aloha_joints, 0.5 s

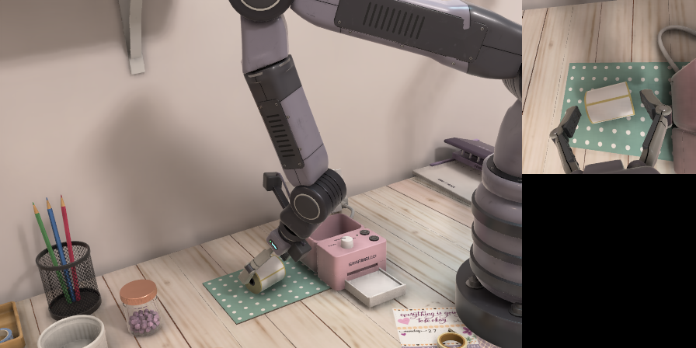R joints -14 64 132 33 -52 14, 388 8 40, 55 -30 -78, -48 -88 0, 76. Camera 82 801 538, 33 -87 -37, -94 -31 -10
[-0.239, 1.109, 2.311, 0.569, -0.901, 0.239, 0.83]

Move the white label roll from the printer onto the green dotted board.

[-0.289, 0.833, 2.466, 0.673, -0.796, 0.157, 0.83]
